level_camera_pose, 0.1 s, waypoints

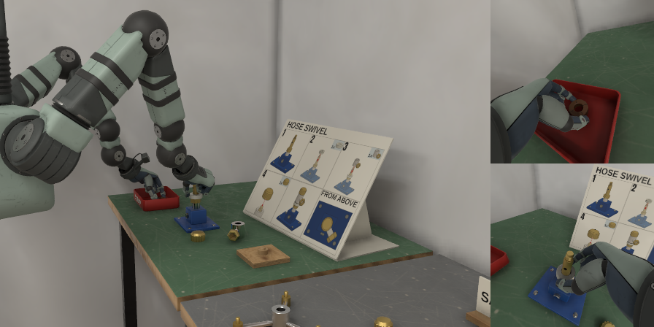R -128 353 1345, -24 80 55, 92 0 40, 22, tips 13 16 104, 13 63 105, 5 38 53, -8 36 47. L -257 422 1543, 48 87 -13, -25 0 -97, 22, tips 13 -15 105, 12 -61 105, 5 -37 52, -9 -36 47. Base. Camera 442, 0 20 98, 100 -1 0
R468588586476580555592500540022t500500500i500500500m500500500r500500500 L436605636548587487475500403022t500500500i500500500m500500500r500500500 B500500500

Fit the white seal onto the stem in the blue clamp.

R470584582477580555592500539033t500491500i500509500m500499506r500498505 L436599636548587487475500403032t500508500i501491500m500501505r500501504
